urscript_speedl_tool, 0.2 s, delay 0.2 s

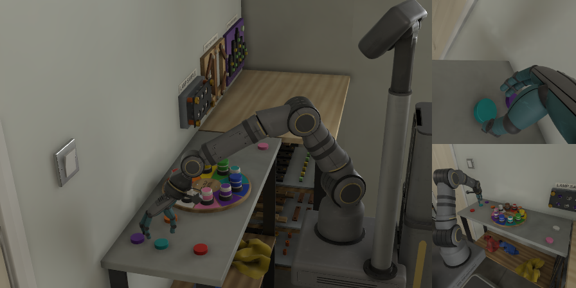R -185 905 1315, 0 100 0, -96 0 -28, 53, tips 12 6 105, 18 72 105, 4 72 106. Base. Camera 952, -2 44 90, 100 4 0

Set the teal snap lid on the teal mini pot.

speedl(in_tool([0.000, -0.001, 0.053, 0.00, 0.00, 0.00]), a=5)
rq_move(86)
set_thumb([0.000, 0.000, 0.000])
set_index([0.000, 0.000, 0.000])
set_middle([0.000, 0.000, 0.000])
set_base([0.000, 0.000, 0.00])
